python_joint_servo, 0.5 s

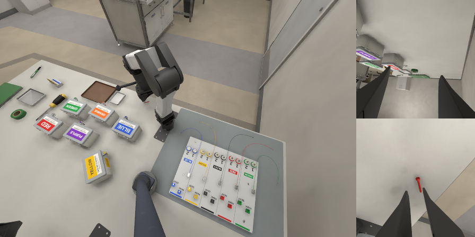R joints -24 -12 131 63 95 110, 265 -365 48, -8 -7 -99, 71 -70 -1, 23. L joints -1 -48 125 61 73 -21, 240 268 185, 64 -28 -72, 43 90 3, 75. Camera -130 -58 627, 22 -43 -88, -89 -46 0
right.servo_j([-0.427, -0.204, 2.287, 1.105, 1.663, 1.920])
right.gripper.move(0.023)
left.servo_j([-0.018, -0.831, 2.187, 1.066, 1.272, -0.360])
left.gripper.move(0.075)

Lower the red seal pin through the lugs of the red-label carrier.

right.servo_j([-0.398, -0.074, 2.186, 1.072, 1.698, 1.186])
